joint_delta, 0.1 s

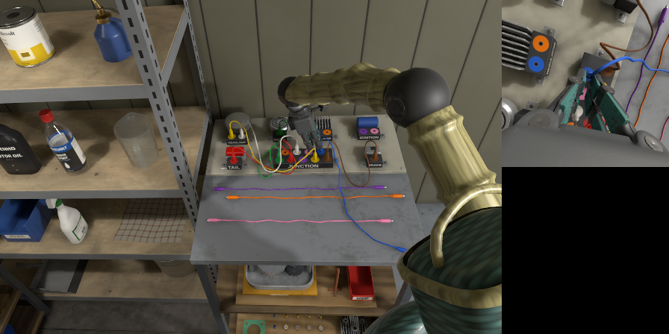R joints 130 -13 14 72 -19 -67 131, 860 -16 898, -6 -30 -95, -98 21 -1, 11. Torso joints 510. Base. Camera -71 274 1845, 68 -5 -73, -17 -98 -9

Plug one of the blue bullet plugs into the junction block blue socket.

R496499498501500504501489 B500500500
